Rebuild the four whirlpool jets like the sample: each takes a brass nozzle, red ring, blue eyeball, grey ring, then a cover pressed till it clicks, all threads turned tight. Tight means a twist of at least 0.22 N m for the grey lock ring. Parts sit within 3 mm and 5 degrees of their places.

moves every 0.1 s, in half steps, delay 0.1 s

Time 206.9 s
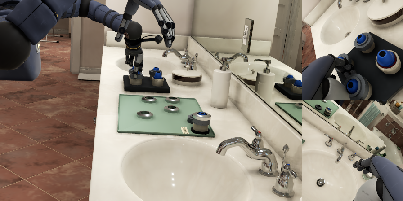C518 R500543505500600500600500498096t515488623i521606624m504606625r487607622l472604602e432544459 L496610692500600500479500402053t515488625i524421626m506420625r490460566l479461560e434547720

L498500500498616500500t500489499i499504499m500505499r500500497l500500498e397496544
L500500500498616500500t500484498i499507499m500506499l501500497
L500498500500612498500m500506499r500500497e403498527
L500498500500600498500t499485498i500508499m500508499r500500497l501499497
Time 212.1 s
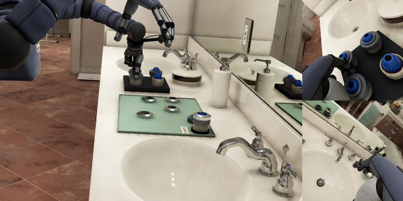C518 R499543505500600500600500498096t515488623i521606624m504606625r487607622l472604602e432544459 L496610692501600501504501400058t515490624i523417625m506416626r490460566l479461560e437548718

Lt500495500i500505500m500505500
L500500500498508502500
L500500500498548502500t500495500i500505500m500505500
L500500502500592500500t500499500i500501500m500501500e432488541
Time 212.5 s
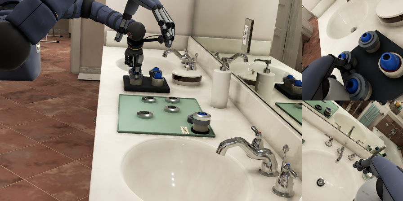C518 R499543505500600500600500498096t515488623i521606624m504606625r487607622l472604602e432544459 L496610692500600500497500400053t515488624i524420625m506420626r490460566l479461560e437547718

L498500500500614498500t500494500i500502500m500503499r500499499l500500499
L498500500498616500500t500487499i500505500m500505499r500500497l500500497
L500500500498616500500t500484498i500506499m500507498l501500497e396498536
L500500500500612498500t499486498i499507499r500500497
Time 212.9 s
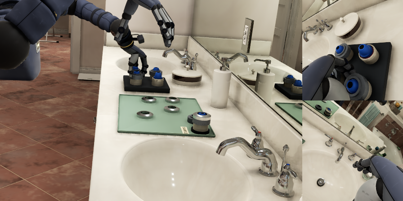C518 R499543505500600500600500498096t515488623i521606624m504606625r487607622l472604602e432544459 L496610692499600500425499434051t516487625i524421625m506420625r490460564l479461558e420546727

Re500502500 L500500500500600498500t499484498i499508499m500508498r500500497l501499497e425494518
L500500500498586500500t499485498r500500497
L500500500498580500500r500500497
L500500502498574500500r500500497l500500498
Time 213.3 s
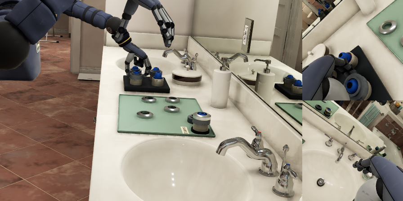C518 R499543505500600500600500498096t515488623i521606624m504606625r487607622l472604602e432544459 L496610691499600500400499499050t515486624i524421625m506421625r490460561l479460555e404545731

L502498502498570498500
L502498500498570498500r500499497l500500498
L502498500500572500500
L502498500500574500500
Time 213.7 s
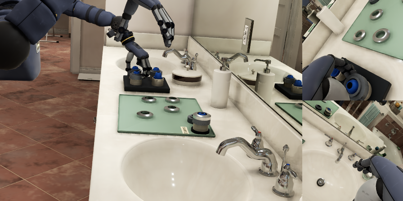C518 R499543505500600500600500498096t515488623i521606624m504606625r487607622l472604602e432544459 L496610692500600500413500550050t516486624i524422625m506421625r491460558l479460553e402546731

L502500500500576500500i499507499r499499499l500499499
L500500500500584500500
L500500500500600500500
L500500500500614500500r500498499l500499499
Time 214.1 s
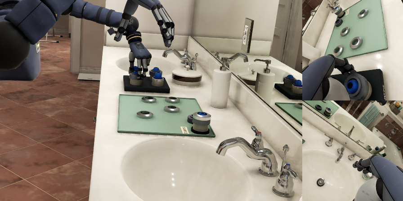C518 R499543505500600500600500498096t515488623i521606624m504606625r487607622l472604602e432544459 L496610692500600501456499590050t516486624i524421625m506421625r490459557l479459552e410547730

L500500498498620500500
L500500498500620502500e602504452
L500498498502620502500
L500498498502598502500
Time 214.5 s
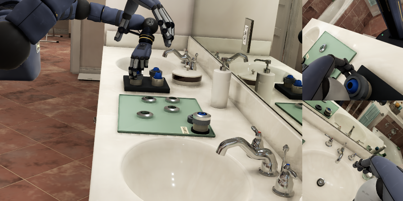C518 R499543505500600500600500498096t515488623i521606624m504606625r487607622l472604602e432544459 L496611692501600500540500592050t516486624i524421625m506421625r490457556l478458551e430550722

L500498498500552502500
hold
Lt497485498m500507499
hold
